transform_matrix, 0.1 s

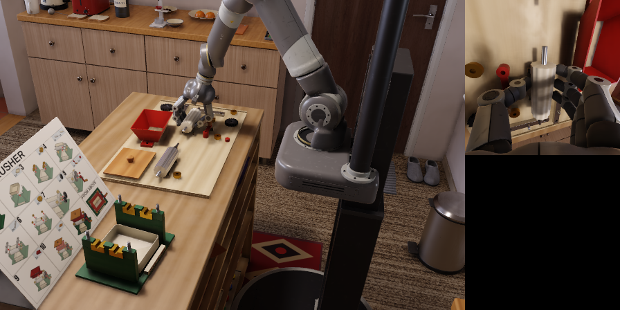R 545 -230 56, 30 1 -95, 95 3 30, 40, tips 0 -32 175, 30 31 178, 0 31 178, -30 31 178. Base. Camera 37 1229 877, 19 -82 -53, -97 -25 4
matrix: -0.031 0.954 0.298 0.545 1.000 0.029 0.011 -0.230 0.001 0.298 -0.955 0.056; gripper: 0.040; thumb: 0.000 -0.032 0.175; index: 0.030 0.031 0.178; middle: 0.000 0.031 0.178; ring: -0.030 0.031 0.178
base: 0.000 0.000 0.000

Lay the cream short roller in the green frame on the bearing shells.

matrix: -0.031 0.954 0.298 0.545 1.000 0.029 0.009 -0.229 0.000 0.298 -0.954 0.059; gripper: 0.025; thumb: 0.000 -0.009 0.167; index: 0.030 0.018 0.175; middle: 0.000 0.018 0.175; ring: -0.030 0.019 0.175
base: 0.000 0.000 -0.001
